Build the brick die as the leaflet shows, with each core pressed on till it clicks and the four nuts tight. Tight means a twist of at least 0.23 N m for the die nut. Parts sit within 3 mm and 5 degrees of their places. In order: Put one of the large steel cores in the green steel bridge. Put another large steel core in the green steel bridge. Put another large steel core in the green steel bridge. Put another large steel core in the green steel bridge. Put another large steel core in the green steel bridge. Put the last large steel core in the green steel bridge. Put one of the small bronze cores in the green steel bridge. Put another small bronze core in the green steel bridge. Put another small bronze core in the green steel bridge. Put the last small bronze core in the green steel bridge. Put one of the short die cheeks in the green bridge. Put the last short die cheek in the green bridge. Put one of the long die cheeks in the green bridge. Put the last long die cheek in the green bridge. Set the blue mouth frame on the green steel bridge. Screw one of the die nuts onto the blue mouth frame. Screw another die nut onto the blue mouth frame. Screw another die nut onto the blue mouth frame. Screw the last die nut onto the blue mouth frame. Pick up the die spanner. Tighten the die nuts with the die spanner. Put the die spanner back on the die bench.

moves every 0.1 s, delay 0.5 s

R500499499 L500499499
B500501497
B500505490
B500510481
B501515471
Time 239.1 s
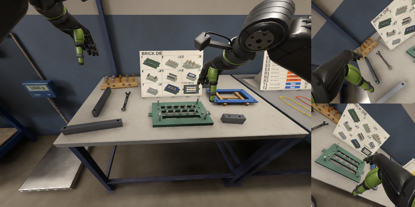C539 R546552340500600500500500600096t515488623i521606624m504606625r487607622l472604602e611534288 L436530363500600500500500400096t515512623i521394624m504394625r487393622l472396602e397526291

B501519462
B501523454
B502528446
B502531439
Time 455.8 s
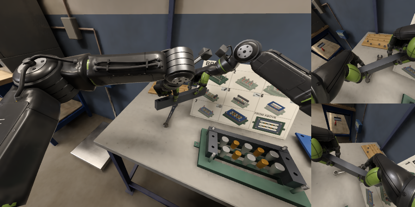C539 R543567360471594482451501587006t516532624i516563625m507545563r490542556l478541551e612548290 L518567346529594516549500413006t514468624i515438625m507455563r490457556l478458551e440528308

Rt503536482r500501499l500501500 B466443458
B468445459
B470448462
B473453466
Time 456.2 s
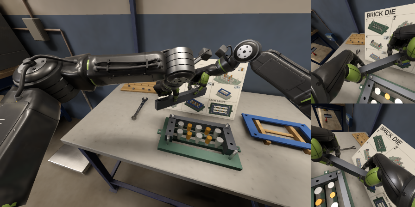C539 R543567360471594482451501587006t516532624i516563625m507545563r490542556l478541551e611549290 L517567346529594516549500413006t514468624i515438625m507455563r490457556l478458551e439528308

B475457469
B479463473
B483470478
B488477483
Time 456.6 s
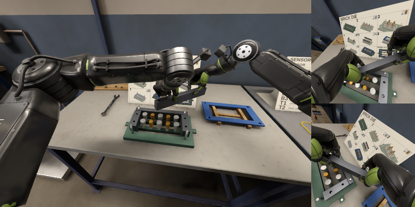C539 R542567360471594483451501587006t516532624i516563625m507545563r490543556l478542551e610549291 L517567346529594516549500413006t514468624i515438625m507455563r490457556l478458551e438528309

B492485489
B496493495
hold
hold
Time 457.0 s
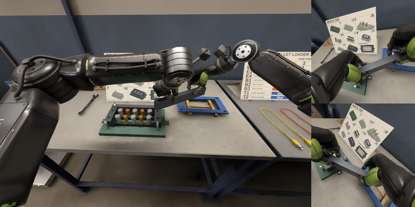C539 R542567360471594483451501587006t516532624i516563625m507545563r490543556l478542551e609548291 L517567346529594516549500413006t514468624i515438625m507455563r490457556l478458551e438528309

hold
hold
R500496497 L499496497t509461480
R492497496 L491497496
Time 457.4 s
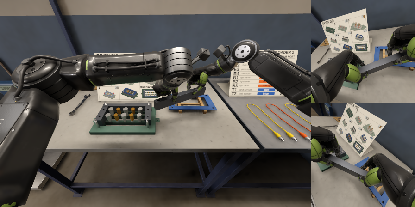C539 R542567360471594482451501587006t516532624i516563625m507545563r490543556l478542551e610548291 L517567347529594516549500413006t514468624i515438625m507455563r490457556l478458551e438528309

R482498495 L481498495
R470500490500504499500 L467500494500504500500
R461502484500508499500 L455502493500508500500
R455503481500511500500 L448503493500511500500e441512487
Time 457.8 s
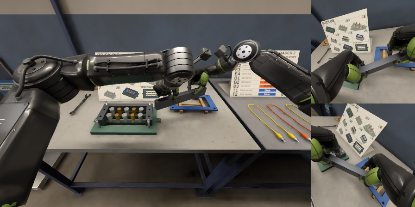C539 R542567360471594483451501587006t516532624i516563625m507545563r490543556l478542551e611549290 L517567346529594516549500413006t514468624i515438625m507455563r490457556l478458551e439528309

R453503480500512500500 L446503493500513500500e437514480
R453503480500513500500 L446503493500513500500e439516474
R452504479500513500500 L445504493500512500500e441518468
R451504479500513500500 L445504494500512500500e442518461
